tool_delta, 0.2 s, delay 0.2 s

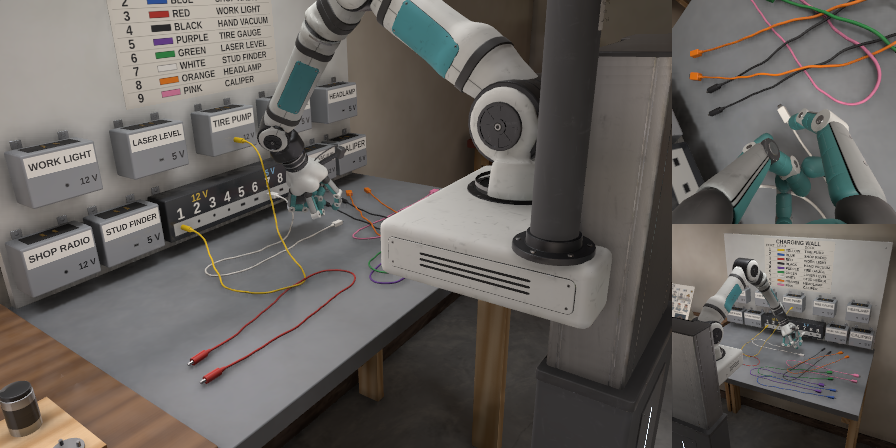R -48 462 1324, 39 84 39, -59 55 -60, 39, tips 0 28 100, 21 -7 147, 16 22 108, -16 22 108, -21 -7 147. Base. Camera 526, -2 36 93, 100 5 0

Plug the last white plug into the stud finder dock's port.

R500511516499500500499t500500500i500501500m500500500r500500501l500500500 B500500500
